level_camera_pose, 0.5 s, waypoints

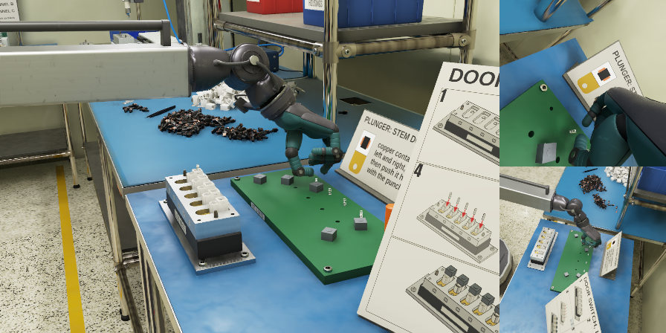R 108 340 885, 11 94 -32, 94 1 35, 1, tips 18 33 104, 19 62 105, 7 37 87, -9 31 78, -19 32 70. Base. Camera 368, -1 34 94, 100 4 0
R527585471511594468594501535001t500500500i500500500m500500500r500500500l500500500 B500500500

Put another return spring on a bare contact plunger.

R527589471511594468594500535001l500500501
